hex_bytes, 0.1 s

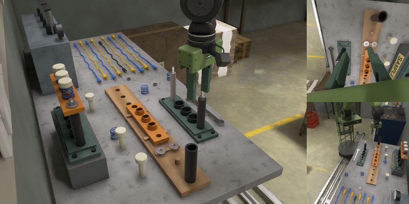R 100 384 640, 0 100 1, -72 0 -69, 45. Base. Camera 600, -2 53 85, 100 4 0

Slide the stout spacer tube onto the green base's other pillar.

85C8CC82B8027FF712918800800800
